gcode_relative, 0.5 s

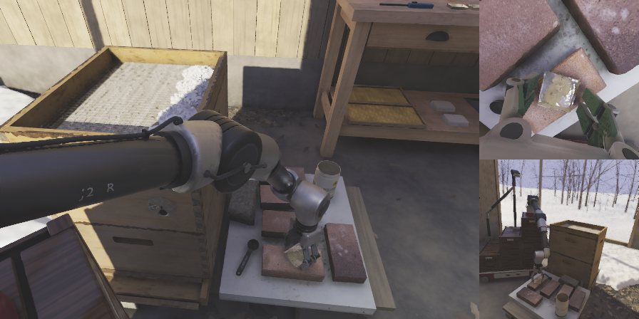R 280 -747 119, -1 -3 -100, -98 17 0, 78. Camera 21 -272 931, 58 -49 -65, -64 -77 1

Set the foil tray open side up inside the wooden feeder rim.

G91 G1 X-0.2 Y0.0 Z-7.8 A0.0 B0.0 C0.0 S77.6
